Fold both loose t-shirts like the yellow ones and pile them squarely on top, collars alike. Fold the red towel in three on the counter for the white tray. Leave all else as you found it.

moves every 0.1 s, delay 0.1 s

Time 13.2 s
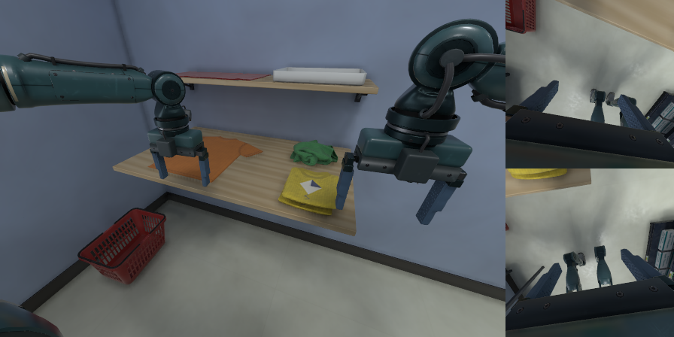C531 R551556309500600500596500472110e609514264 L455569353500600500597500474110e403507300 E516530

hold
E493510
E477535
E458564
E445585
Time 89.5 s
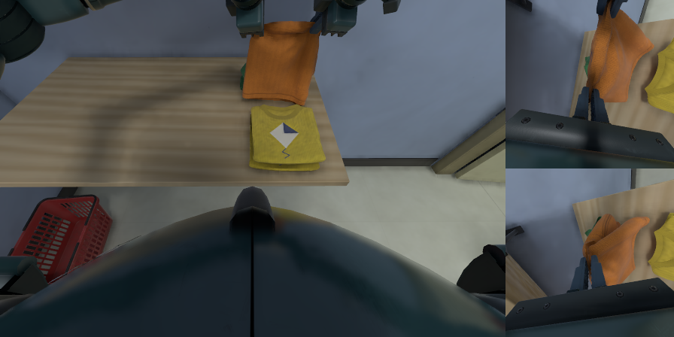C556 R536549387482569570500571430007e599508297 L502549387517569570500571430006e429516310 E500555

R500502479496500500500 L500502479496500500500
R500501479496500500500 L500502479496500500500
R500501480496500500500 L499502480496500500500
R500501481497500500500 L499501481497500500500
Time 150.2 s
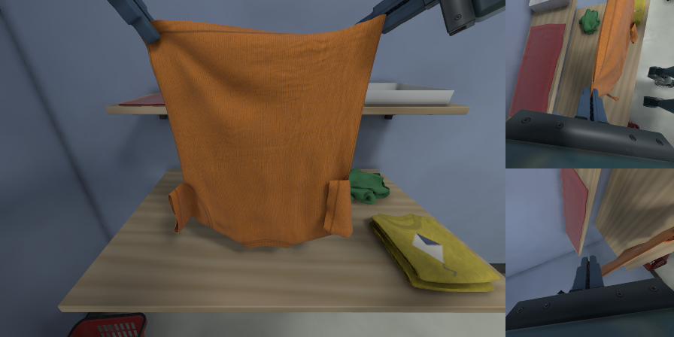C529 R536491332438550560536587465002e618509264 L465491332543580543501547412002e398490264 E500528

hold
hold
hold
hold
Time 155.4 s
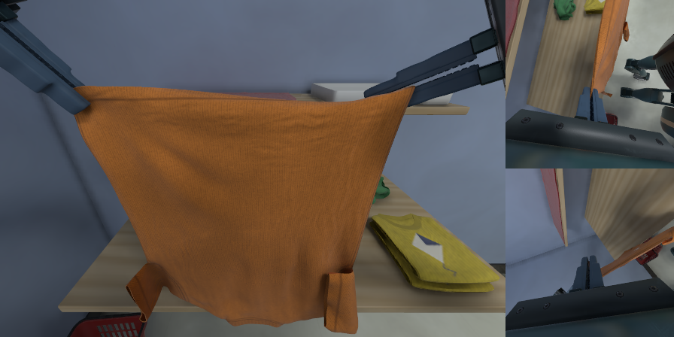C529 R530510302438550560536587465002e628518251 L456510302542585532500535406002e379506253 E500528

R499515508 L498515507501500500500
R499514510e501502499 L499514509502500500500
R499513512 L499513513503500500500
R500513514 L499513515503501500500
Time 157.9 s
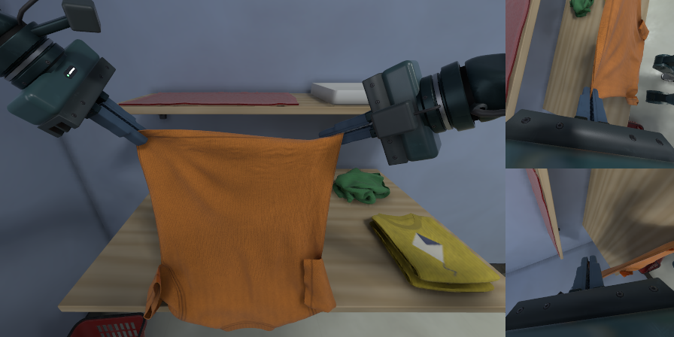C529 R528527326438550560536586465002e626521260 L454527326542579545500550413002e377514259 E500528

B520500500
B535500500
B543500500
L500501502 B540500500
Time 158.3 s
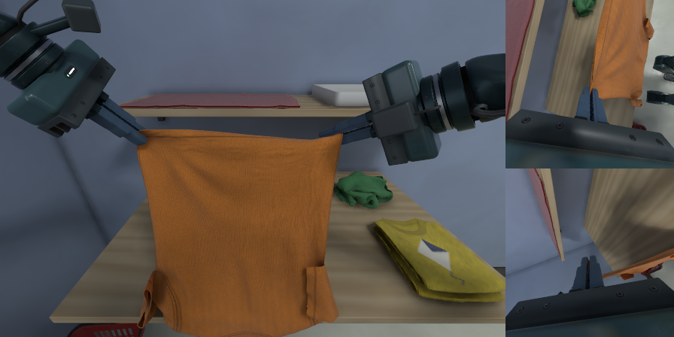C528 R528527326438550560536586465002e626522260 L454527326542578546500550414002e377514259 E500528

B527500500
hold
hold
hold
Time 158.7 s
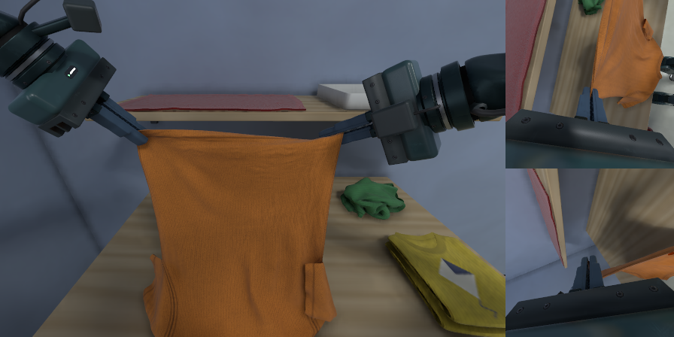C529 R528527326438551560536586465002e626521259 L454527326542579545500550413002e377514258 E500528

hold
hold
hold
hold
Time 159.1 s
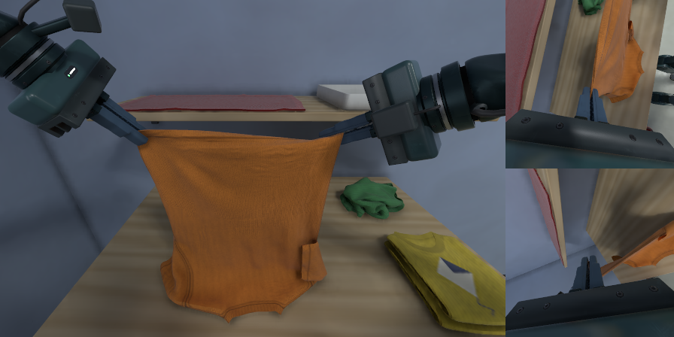C529 R528527326438550560536586465002e626521260 L454527326542579545500550413002e377514259 E500528

R500500500
hold
hold
hold
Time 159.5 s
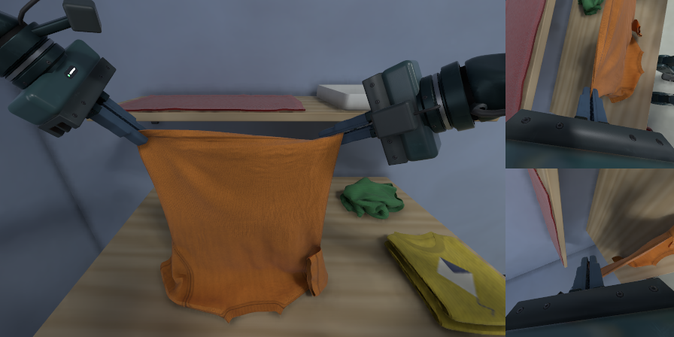C529 R528527326438550560536586465002e626521260 L454527326542579545500550413002e377514259 E500528

hold
hold
hold
hold
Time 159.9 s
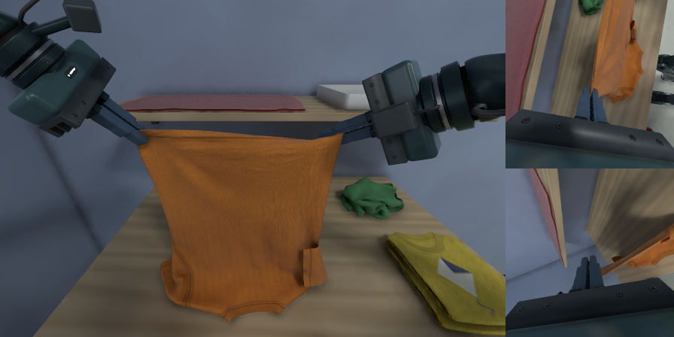C529 R528527326438550560536586465002e626521260 L454527326542579545500550413002e377514259 E500528

hold
hold
hold
hold
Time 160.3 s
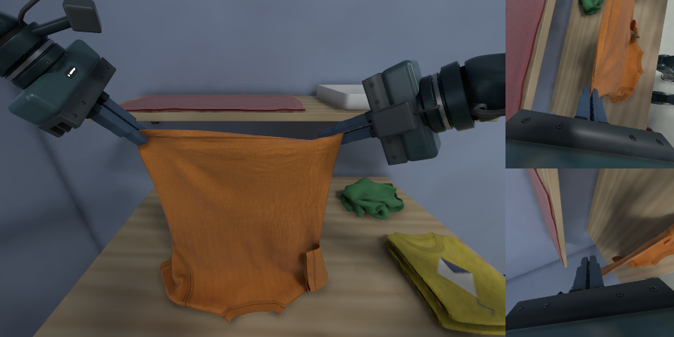C529 R528527326438550560536586465002e626521260 L454527326542579545500550413002e377514259 E500528

hold
hold
hold
L500500500
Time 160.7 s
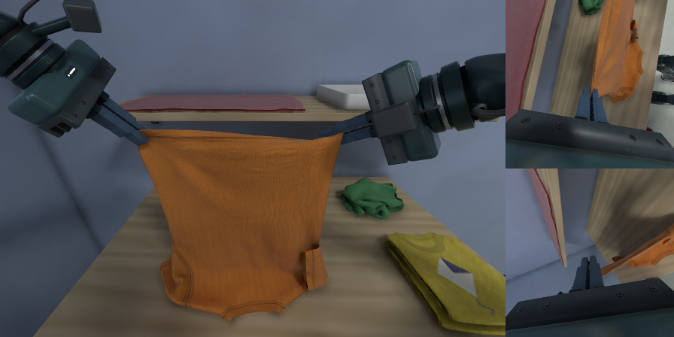C529 R528527326438550560536586465002e626521260 L454527326542579545500550413002e377514259 E500528

hold
hold
R500502501 L500502501
R500504503 L500504503501500500500
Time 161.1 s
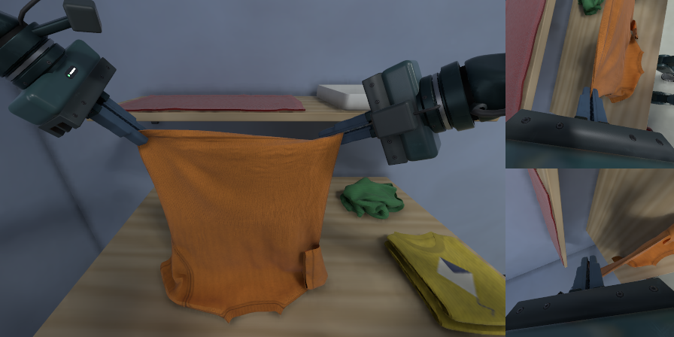C529 R528527326438550560536586465002e626521260 L454527326542579545500550413002e377514259 E500528

R501508506 L500508506502500500500
R501511508 L500511508502500500500
R501514510 L500513510502500500500
R500516512 L500515511503500500500
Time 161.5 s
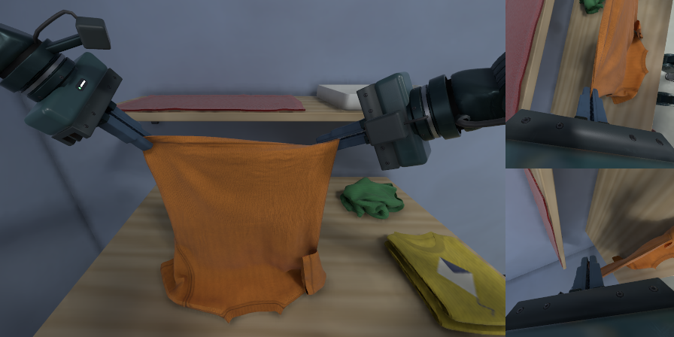C529 R528531329438550560536586465002e626523261 L455531329542578547500552415002e377515259 E500528

R500517513 L500516513504500500500
R501517513 L500517513503500500500
R501516513 L500517513503500500500
R501516513 L500517513503500500500
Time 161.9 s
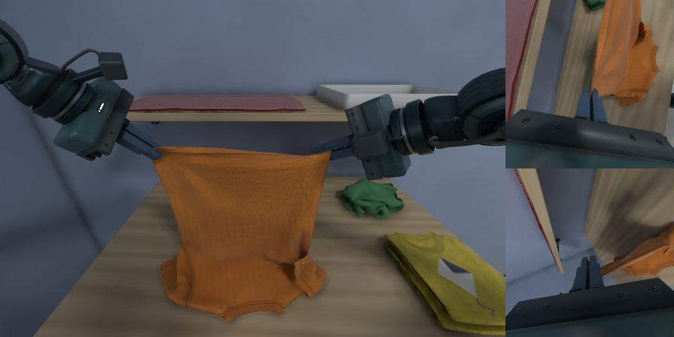C529 R528538335438550560536586465002e625525263 L455538335542575550500556417002e376518261 E500528

R500517513 L500516513503500500500
R501516513 L500516513503500500500
R501516513 L500516513503500500500e500502502
R501517513 L500516513503500499500
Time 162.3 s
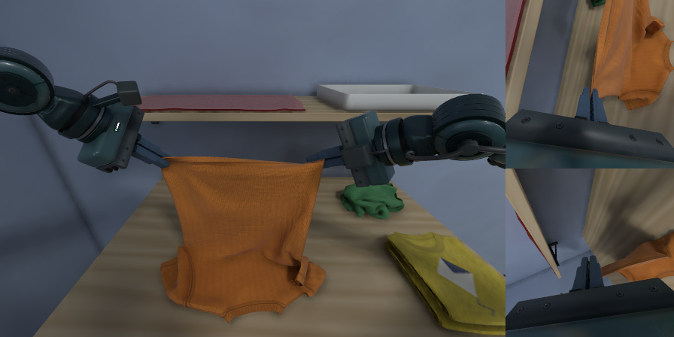C529 R529545340438550560536586465002e625527266 L455545340542573554500559419002e376521263 E500528

R500516513e497500506 L501515513
R500515513 L500516514502500500500
R500515514 L500515514503500500500
R501516514 L500516514503500500500
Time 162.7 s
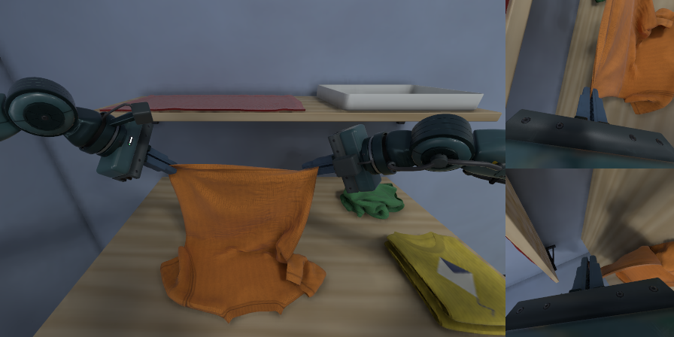C529 R528552346438550560536586465002e624527269 L455552346543571556500562421002e376522265 E500528

R501516514 L500515514
R501516514 L500515514502500500500
R500516514 L500515514502500500500
R500515514 L499515514502499500500
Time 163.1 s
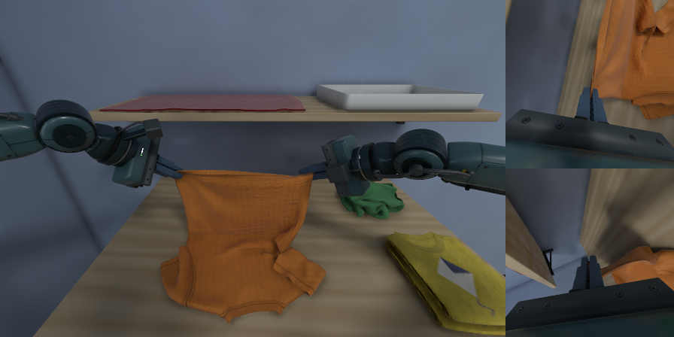C529 R529559352438550560536586465002e622530272 L455559352543570558500564423002e377524268 E500528

R500515515 L500515514502499500500
R501515514 L500515514502500500500
R501511510 L500510511
L500504504501500500500
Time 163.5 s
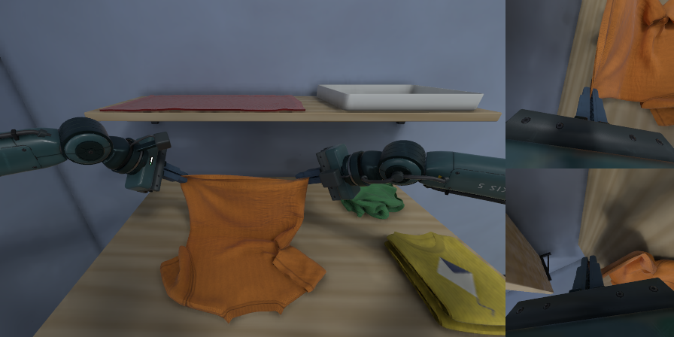C529 R529565358438550560536586465002e620532276 L455565358542568560500566425002e379526271 E500528

hold
hold
hold
R500506506499500499500 L500506506501500500500e503497503
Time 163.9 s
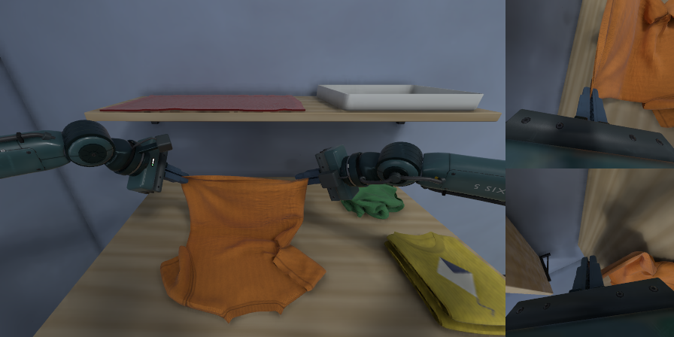C529 R529566359438550560536586465002e619532277 L455566359542568560500566425002e379527272 E500528

R500512512 L500512513e504499506
R500516516499500499500 L500515516502500500500
R500515516 L499515515502500500500
R501515515499500499500 L500514515502500500500
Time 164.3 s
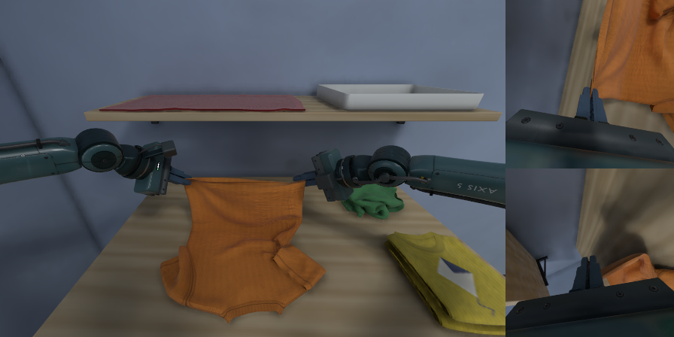C529 R528571364438552559537585464002e617533280 L455571364542567561500568426002e381527274 E500528

R501515515e492502510 L500515516502500500500
R501515515499500499500 L500515516
R500514515499500498500 L500514515501500500500
R500514515499500498500 L499514515501500500500
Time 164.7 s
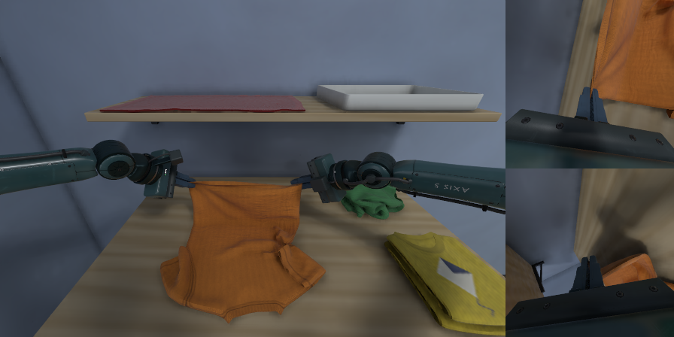C529 R529577370439553558538585463002e614535284 L455577371542565563500569428002e383530279 E500528

R500514516499500499500 L500514516502500500500
R501515516499500499500 L500514516
R501514516499500499500 L500513515
R500514516499501498500 L500513516
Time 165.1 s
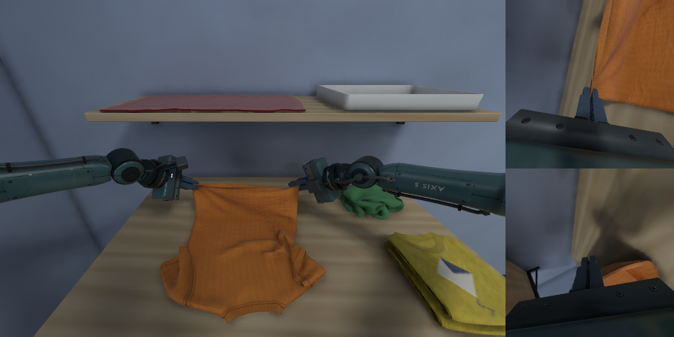C529 R529583377440555557540583462002e610539289 L455583377542564564500570429002e386533283 E500528

R500514516499501498500 L500514516
R500514515499500499500 L499514516
R501514516499500499500 L499513516
R501514516499500499500 L499513516501499500500
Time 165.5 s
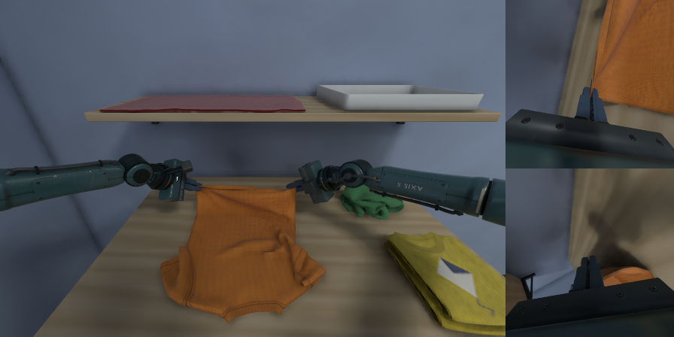C529 R528589384441557557541582460002e605543293 L455589384542565563500570429002e390536288 E500528

R501514516498500498500 L500514517
R501513516 L500513517
R500513516499500498500 L500513517e512508509
R500514516499500498500 L499512517
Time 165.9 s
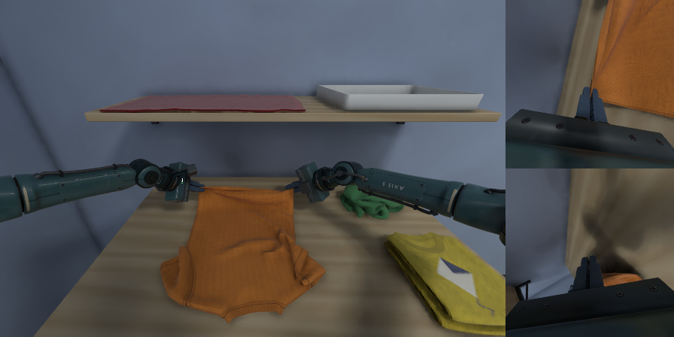C529 R529595391442560555543580458002e600548297 L455595391542564564500571429002e395541292 E500528

R501512516498500499500 L499512516
R501511515498501499500 L499512514
R500510513499501498500 L500510513
R500508510 L500507511
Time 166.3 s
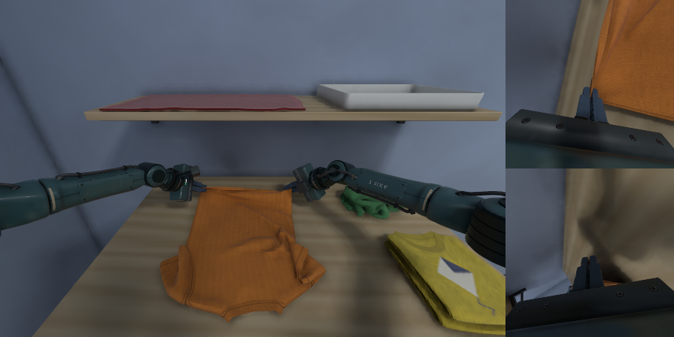C529 R528600397443562554544578456002e593553301 L455600398542564564500571429002e400546296 E500528

R501505507 L500505507
R501503504 L499503504
hold
hold
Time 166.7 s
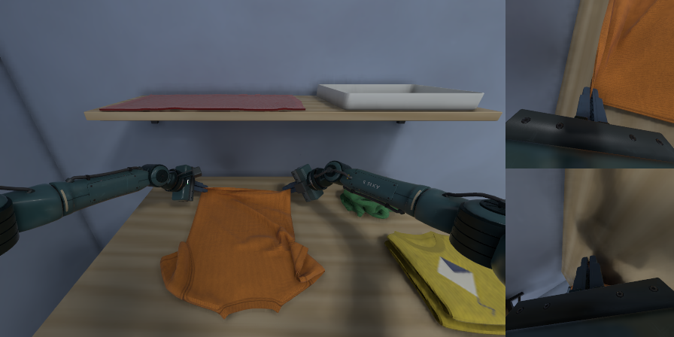C529 R528602400444563554545578456002e589555302 L455602400542564564500571429002e403549298 E500528

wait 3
E500505
E500520
E500537
E500543
